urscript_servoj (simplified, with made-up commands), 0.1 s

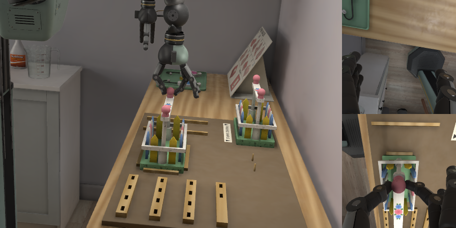R joints 110 34 -115 109 -72 11 163, 502 -170 200, -1 -1 -100, 100 0 -1, 17, tips 0 -19 144, 23 86 142, 0 16 146, -23 79 145. L joints 144 74 -145 120 -82 9 -139, 407 426 228, 0 0 -100, 0 -100 0, 126, tips 0 76 145, 23 -74 147, 0 -74 147, -23 -74 147. Torso joints 803. Base. Camera 451 -1675 631, 4 95 -32, 100 -2 7
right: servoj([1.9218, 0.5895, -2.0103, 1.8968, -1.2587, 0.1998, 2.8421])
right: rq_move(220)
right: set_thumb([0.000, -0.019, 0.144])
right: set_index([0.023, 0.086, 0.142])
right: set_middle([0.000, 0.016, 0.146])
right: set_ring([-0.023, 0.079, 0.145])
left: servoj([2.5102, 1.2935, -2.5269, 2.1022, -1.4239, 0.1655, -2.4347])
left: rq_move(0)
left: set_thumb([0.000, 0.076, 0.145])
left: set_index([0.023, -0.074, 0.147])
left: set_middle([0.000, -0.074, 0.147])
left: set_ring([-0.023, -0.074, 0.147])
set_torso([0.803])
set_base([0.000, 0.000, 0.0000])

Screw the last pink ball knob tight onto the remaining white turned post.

right: servoj([1.9228, 0.5890, -2.0100, 1.8975, -1.2595, 0.2016, 2.8403])
right: rq_move(250)
right: set_thumb([0.000, -0.004, 0.138])
right: set_middle([0.000, -0.007, 0.135])
right: set_ring([-0.023, 0.078, 0.145])
left: servoj([2.5108, 1.2945, -2.5271, 2.1024, -1.4245, 0.1650, -2.4352])
set_base([0.000, 0.000, 0.0002])
